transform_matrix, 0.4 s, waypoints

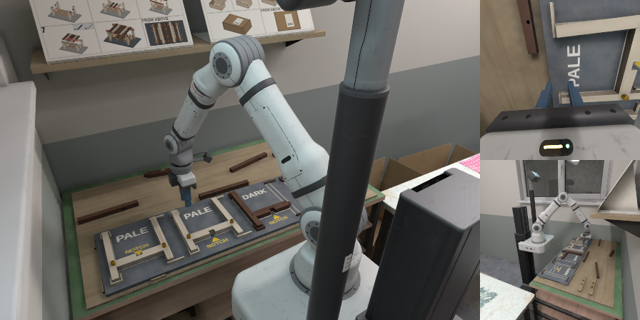R 552 155 63, 0 0 -100, -100 5 0, 30. Base. Camera -311 446 751, 74 -43 -51, -51 -86 -1
matrix: -0.046 -0.999 -0.002 0.552 -0.999 0.046 0.000 0.155 0.000 0.002 -1.000 0.063; gripper: 0.030
base: 0.000 0.000 0.000

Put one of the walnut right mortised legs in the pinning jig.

matrix: -0.037 -0.999 -0.002 0.638 -0.999 0.037 0.000 0.289 0.000 0.002 -1.000 0.062
